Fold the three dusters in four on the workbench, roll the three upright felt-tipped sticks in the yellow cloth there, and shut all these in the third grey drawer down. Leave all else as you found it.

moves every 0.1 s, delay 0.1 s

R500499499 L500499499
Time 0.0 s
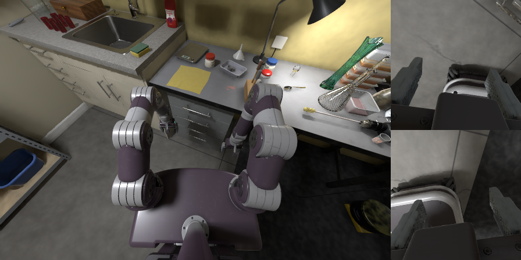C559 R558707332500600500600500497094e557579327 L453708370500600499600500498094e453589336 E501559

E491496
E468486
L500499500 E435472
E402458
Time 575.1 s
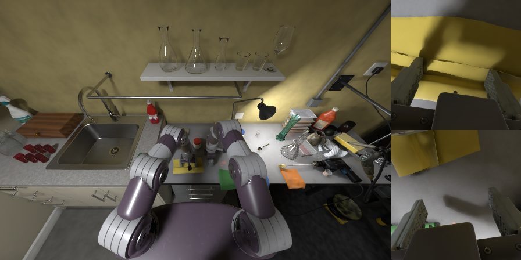C548 R526715367500600497500503600091e532597334 L487723359500600500600500500092e477602331 E500548

L499499499
hold
hold
L500497501
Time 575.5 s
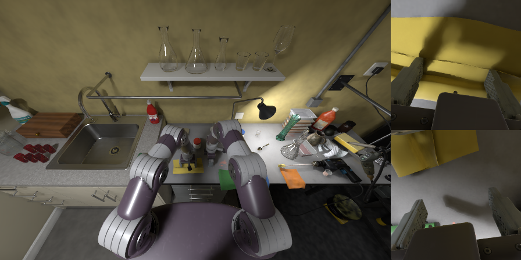C548 R526715367500600497500503600091e532597334 L487723359500600500600500500092e477602331 E500548

L500494503500502500500
L500489502500503500500
L500486500501504500500
L500487495500506500500
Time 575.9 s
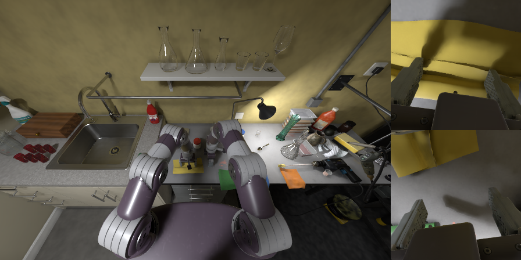C548 R526715367500600497500503600091e532597334 L487721360500600500600500498092e477600331 E500548

L500490489500507500500
L500494483500507500500
L500497479500506500500
L500500479500505500500
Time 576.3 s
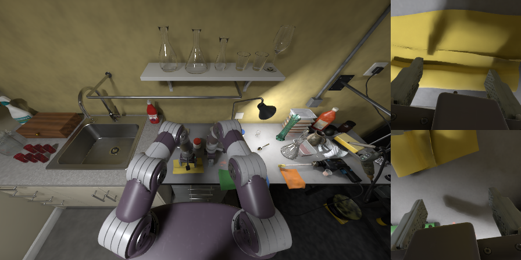C548 R526715367500600497500503600091e532597334 L487716356500600500599500488092e477595329 E500548

L500504481500505500500
L500506488
L500507495
L500505499
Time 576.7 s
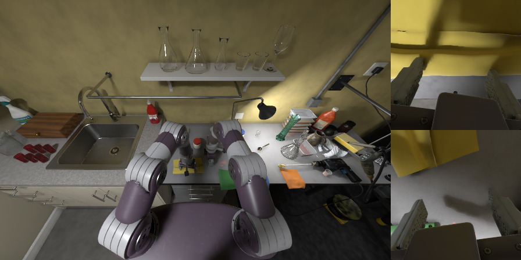C548 R526715367500600497500503600091e532597334 L487718349500600501598500481092e479594328 E500548

L500502500
L500500502
L500500503
L500500505
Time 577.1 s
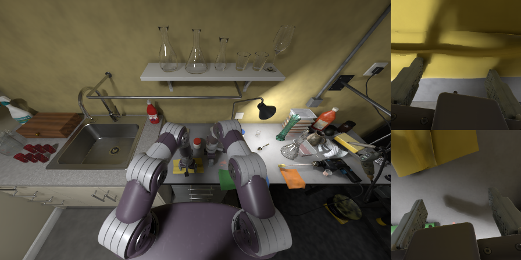C548 R526715367500600497500503600091e532597334 L487719349500600500598500481092e479596328 E500548

L499500507
L499501507
L499501507
L499501507
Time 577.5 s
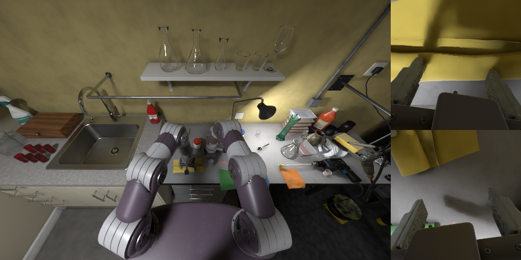C548 R526715367500600497500503600091e532597334 L487719352501600500598499481092e478597329 E500548

L499501507
L499501507
L500501507
L500501507
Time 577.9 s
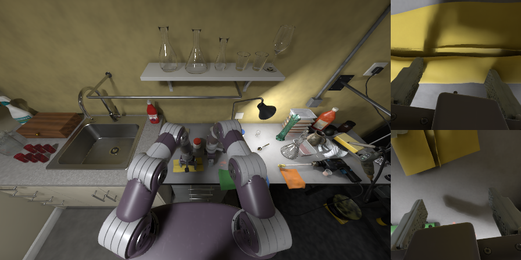C548 R526715367500600497500503600091e532597334 L487719356500600500598500481092e477598330 E500548

L499501506
hold
L500501500
L500501500500500500500
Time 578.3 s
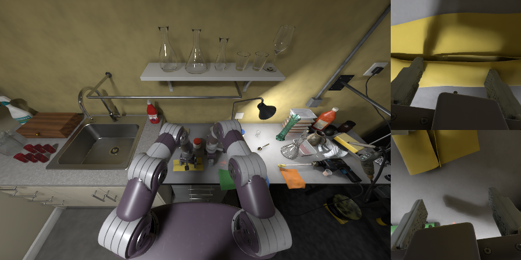C548 R526715367500600497500503600091e532597334 L487719358500600500598500481092e477599330 E500548

hold
L500501499
hold
hold
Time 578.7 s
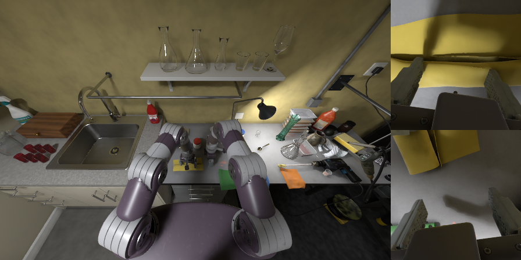C548 R526715367500600497500503600091e532597334 L487719359500600500598500481092e477599330 E500548

hold
hold
L500497499
L500493498
L500493494
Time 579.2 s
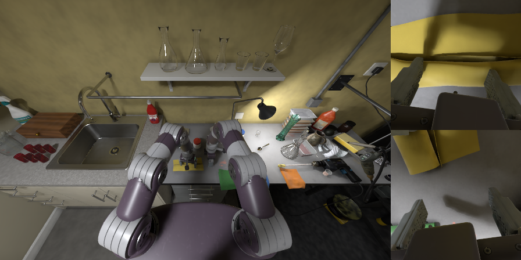C548 R526715367500600497500503600091e532597334 L487719359500600500598500481092e477598330 E500548

L500495490
L500498488
L500500488
L499504492
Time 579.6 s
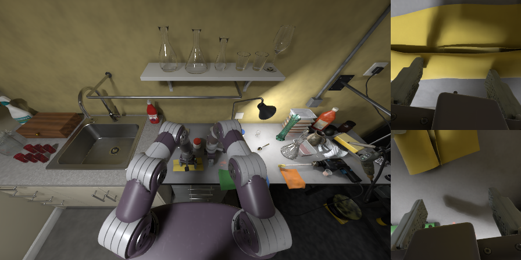C548 R526715367500600497500503600091e532597334 L487717355500600500598500481092e477595329 E500548

L499506497
L500505499
L500502500
L500500504
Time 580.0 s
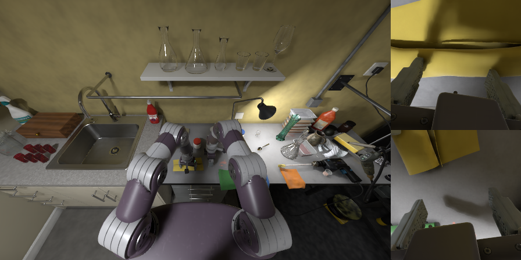C548 R526715367500600497500503600091e532597334 L487719353500600500598500481092e478597329 E500548

L500500507500499500500
L499501509
L499501509500499500500
L500501509
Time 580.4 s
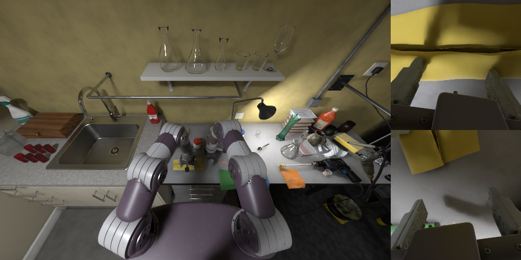C548 R526715367500600497500503600091e532597334 L487719357500600500598500482092e477598330 E500548

L500501509500499499500
L500501509500499499500
L500500508
L500501508500499500500
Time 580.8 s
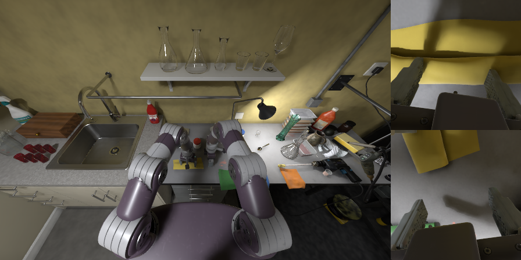C548 R526715367500600497500503600091e532597334 L487719361500600500599500483092e476600331 E500548

L500500509
L499496505
L500493500
L500493495
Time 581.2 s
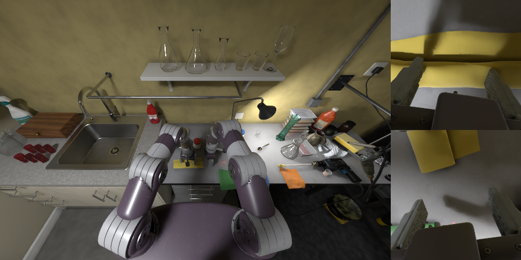C548 R526715367500600497500503600091e532597334 L487719364500600499599500484092e476601331 E500548

L500495490501501500500
L500498487
L500500487500501500500
L500504491
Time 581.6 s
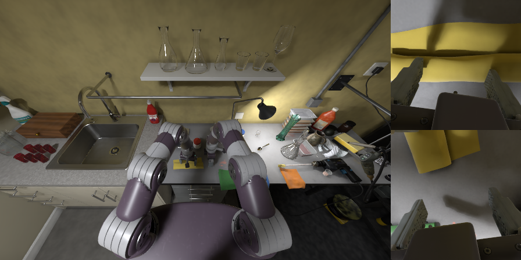C548 R526715367500600497500503600091e532597334 L487717361500600501599500483092e476597330 E500548

L500507496
L500505499
L500501501
L500500503
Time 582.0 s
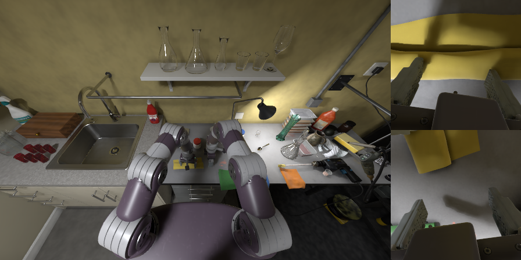C548 R526715367500600497500503600091e532597334 L487719359500600500599500483092e477599330 E500548

L500500507500499500500
L499500509
L499500509500499499500
L500500509
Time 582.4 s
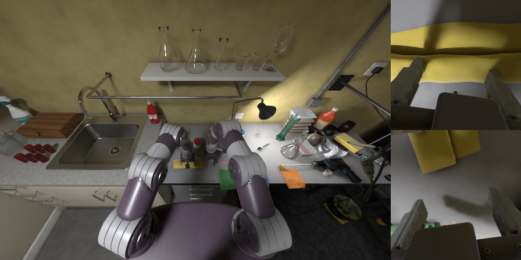C548 R526715367500600497500503600091e532597334 L487719362499600500599501484092e476600331 E500548

L500500509500499500500
L500500509
L500500509
L500500509501499500500
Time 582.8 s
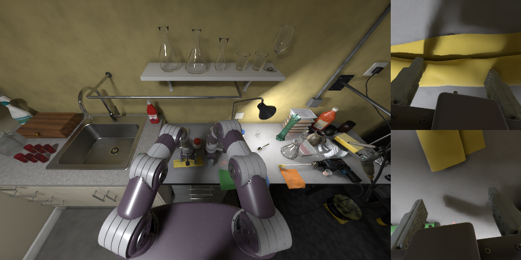C548 R526715367500600497500503600091e532597334 L487719366500600499599500485092e476602332 E500548

L500500508
L499500505500499500500
hold
L500499500
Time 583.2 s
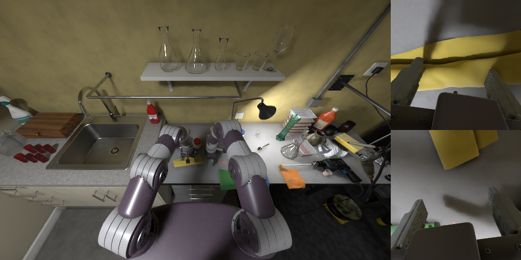C548 R526715367500600497500503600091e532597334 L487719369500600499599500486092e475604333 E500548

L500499500501500500500
hold
hold
hold
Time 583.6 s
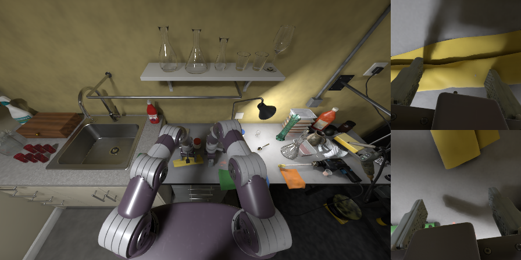C548 R526715367500600497500503600091e532597334 L487719370500600500599500486092e475604333 E500548

hold
L501500499
hold
hold
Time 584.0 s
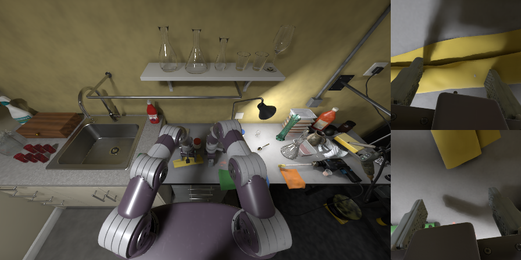C548 R526715367500600497500503600091e532597334 L487719370500600500599500486092e475604333 E500548

hold
L500496499
L500493498500499500500
L500493494500495500500
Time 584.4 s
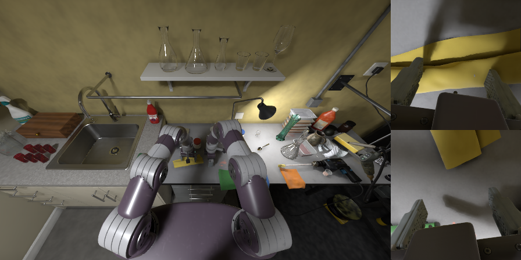C548 R526715367500600497500503600091e532597334 L487719370500600500599500486092e475604332 E500548

L499496490500491500500
L499498487500489500500
L500500486500489500500
L500503491
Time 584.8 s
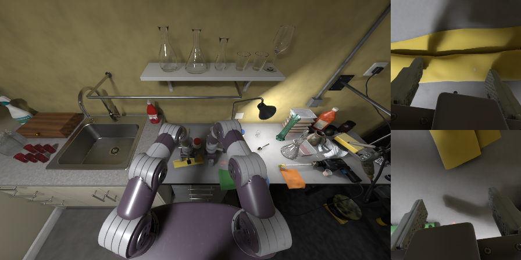C548 R526715367500600497500503600091e532597334 L487717366500600500600500498092e475600331 E500548

L500507496500498500500
L500506499
L499503500
L499501503
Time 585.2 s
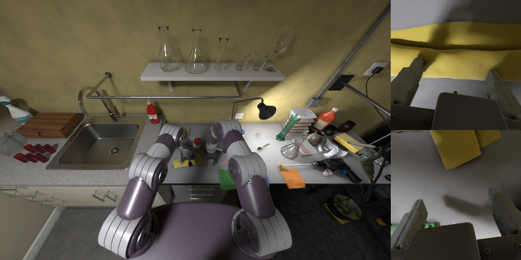C548 R526715367500600497500503600091e532597334 L487719364500600500600500504092e476601331 E500548

L499501507
L498501508500501500500
L498501508
L498502509
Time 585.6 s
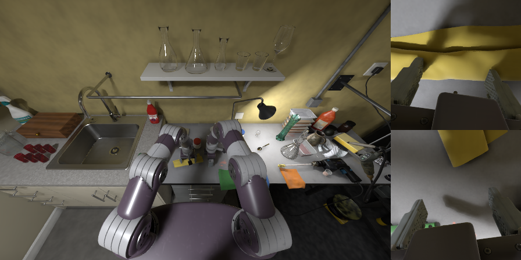C548 R526715367500600497500503600091e532597334 L487719367500600500600500504092e475602332 E500548

L498502508
L498502508
L498502508500501500500
L498502508
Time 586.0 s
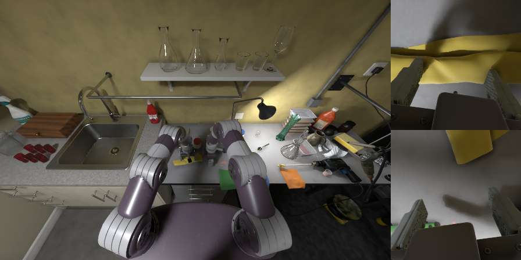C548 R526715367500600497500503600091e532597334 L486719371501600500600499503092e474604333 E500548

L498502507
L498502504
L499502501
hold
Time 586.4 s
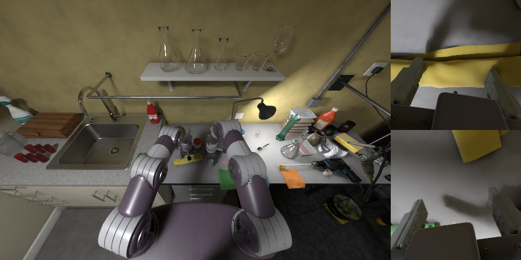C548 R526715367500600497500503600091e532597334 L486719374500600500600500502092e473606334 E500548

hold
L500497499
L500493498
L499493495500497500500
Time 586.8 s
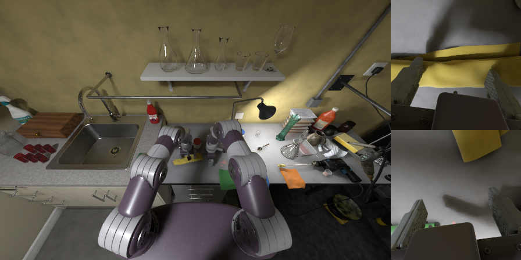C548 R526715367500600497500503600091e532597334 L486719374500600500600500502092e473606334 E500548

L499494492500494500500
L499497489
L499500489500498500500
L499505492
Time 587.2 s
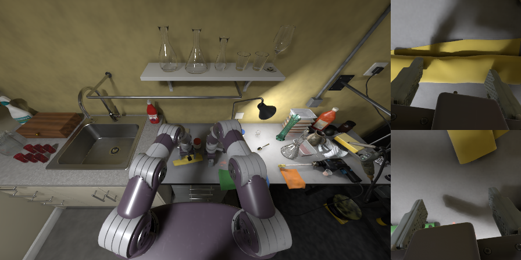C548 R526715367500600497500503600091e532597334 L485717371500600500600500508092e474602333 E500548

L500507496500500500500
L500506499
L499502500
L499501503
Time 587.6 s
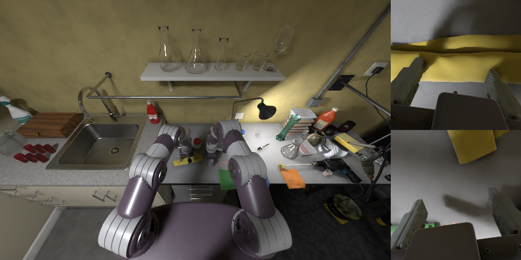C548 R526715367500600497500503600091e532597334 L485719370500600500600500508092e474604333 E500548

L499501506500501500500
L498501508
L498501508500501500500
L498501508
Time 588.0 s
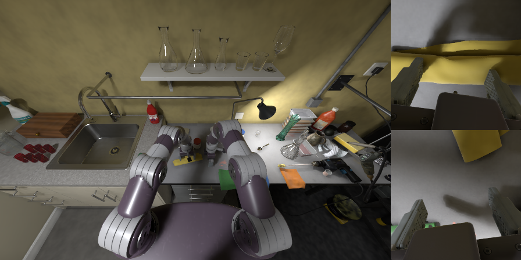C548 R526715367500600497500503600091e532597334 L485719372500600500600500507092e473605334 E500548

L499501508500501500500
L499501508
L498501508501501500500
L498501508501501500500
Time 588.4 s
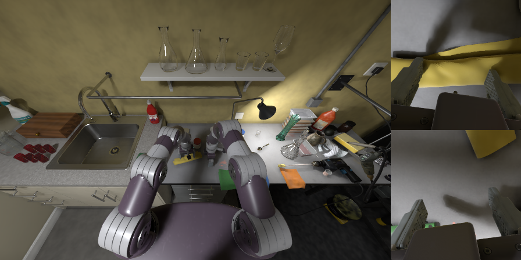C548 R526715367500600497500503600091e532597334 L484719376500600499600500506092e472608334 E500548

L498501508
L498501505
hold
hold
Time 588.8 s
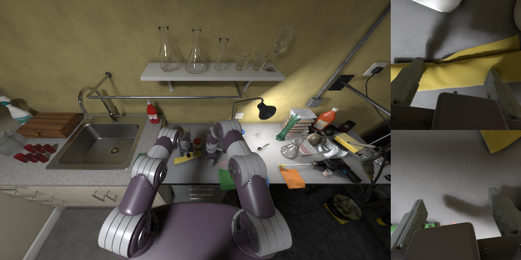C548 R526715367500600497500503600091e532597334 L484719380500600500600500505092e471610335 E500548

hold
L500501499500501500500
hold
R500499500500499500500 L499499499
